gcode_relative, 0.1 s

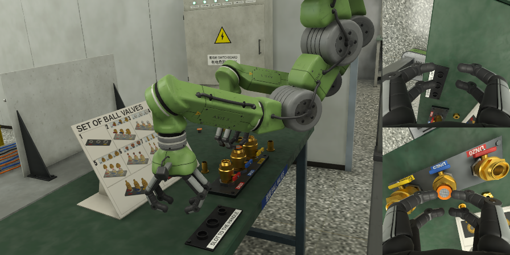R 375 -29 98, 0 0 -100, 34 94 0, 22, tips 19 -22 131, 18 16 131, -18 12 129, -18 -11 130. L 304 455 132, 0 0 -100, 97 23 0, 37, tips 19 27 130, 18 -26 131, -18 -26 130, -18 26 131. Base. Camera -83 1045 532, 48 -83 -29, -88 -48 -8

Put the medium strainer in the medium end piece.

T1 G91 G1 X-0.3 Y0.0 Z-1.4 A0.0 B0.0 C0.0 S7.0
